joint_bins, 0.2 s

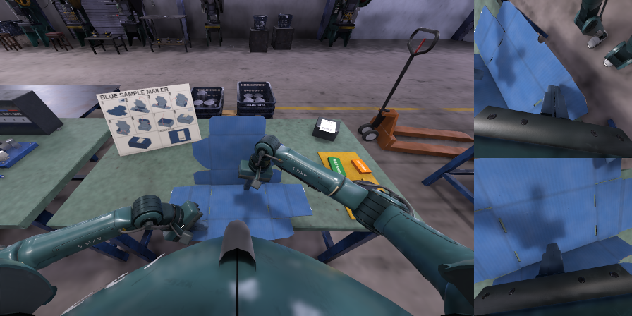R joints 47 21 -60 91 -121 87 -126, 454 -37 71, -1 25 -97, -3 97 25, 0. L joints 22 55 -60 126 -129 56 -85, 313 113 43, 15 -49 -86, -53 69 -49, 0. Torso joints 475. Base. Head 0 46. Camera 110 1 584, 70 0 -72, 0 -100 0

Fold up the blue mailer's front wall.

128 127 128 127 128 128 128 0 123 121 114 140 89 130 112 0 128 128 128 128 128 128
